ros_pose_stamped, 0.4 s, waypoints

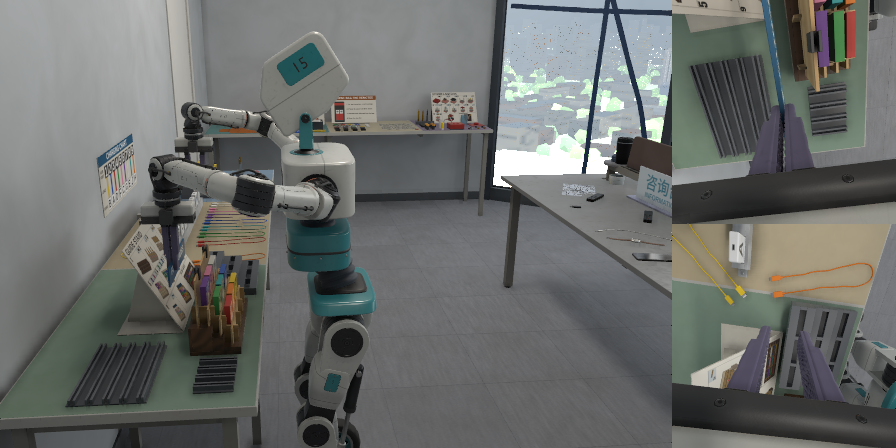R 450 -370 323, 1 1 -100, -100 2 -1, 34. L 438 293 271, 0 1 -100, -100 2 0, 4. Base. Camera 157 1817 864, -9 -95 -31, -100 10 0
right_pose: {position: {x: 0.4505, y: -0.3700, z: 0.3229}, orientation: {x: -0.699, y: 0.715, z: 0.002, w: 0.007}}
right_gripper: {position: 0.0337}
left_pose: {position: {x: 0.4385, y: 0.2931, z: 0.2714}, orientation: {x: -0.701, y: 0.714, z: 0.002, w: 0.005}}
left_gripper: {position: 0.0037}
base: {forward: 0.0000, left: 0.0000, turn_left: 0.000}

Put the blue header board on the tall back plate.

right_pose: {position: {x: 0.4501, y: -0.3696, z: 0.3226}, orientation: {x: -0.699, y: 0.715, z: 0.002, w: 0.007}}
left_pose: {position: {x: 0.3999, y: 0.2151, z: 0.3041}, orientation: {x: -0.705, y: 0.709, z: 0.003, w: 0.001}}
left_gripper: {position: 0.0000}
base: {forward: 0.0000, left: 0.0000, turn_left: 0.001}
